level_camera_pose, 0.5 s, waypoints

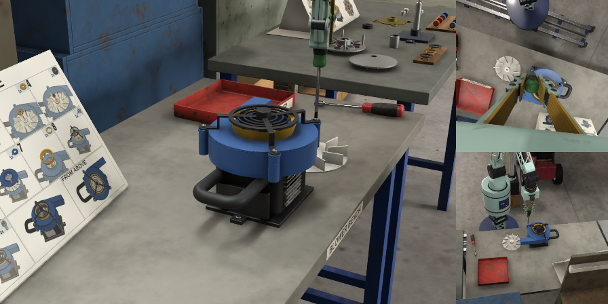R 169 288 1191, 0 100 0, -31 0 -95, 30. Base. Camera 603, 0 40 92, 100 0 0
R542572548500600500469500405030 B500500500

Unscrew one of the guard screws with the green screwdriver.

R543570548500600500436500423000
